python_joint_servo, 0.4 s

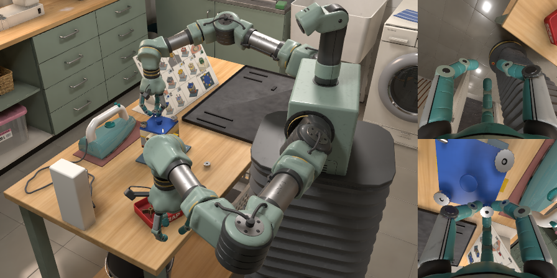R joints 103 23 -119 64 -94 88 -149, 624 -204 163, 0 0 -100, 92 -39 0, 20, tips 0 -18 146, 15 8 146, -17 8 146. L joints 116 82 -105 127 -121 119 -40, 336 403 225, 0 0 -100, 71 -70 0, 37, tips 0 27 146, 23 -13 146, -23 -13 146. Torso joints 434. Base. Camera 14 1153 1060, 23 -79 -57, -96 -28 0
right.servo_j([1.805, 0.405, -2.085, 1.118, -1.634, 1.543, -2.594])
right.gripper.move(0.020)
right.move_thumb(0.000, -0.018, 0.146)
right.move_index(0.015, 0.008, 0.146)
right.move_middle(-0.017, 0.008, 0.146)
left.servo_j([2.030, 1.432, -1.837, 2.214, -2.115, 2.077, -0.698])
left.gripper.move(0.037)
left.move_thumb(0.000, 0.027, 0.146)
left.move_index(0.023, -0.013, 0.146)
left.move_middle(-0.023, -0.013, 0.146)
torso.move(0.434)
base.move(0.000, 0.000, 0.000)

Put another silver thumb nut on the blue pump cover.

right.servo_j([1.798, 0.406, -2.085, 1.120, -1.635, 1.534, -2.588])
right.gripper.move(0.005)
right.move_thumb(0.000, -0.002, 0.138)
right.move_index(-0.001, -0.003, 0.137)
right.move_middle(0.001, -0.003, 0.135)
left.servo_j([2.030, 1.432, -1.837, 2.212, -2.115, 2.077, -0.699])
left.move_thumb(0.000, 0.026, 0.146)
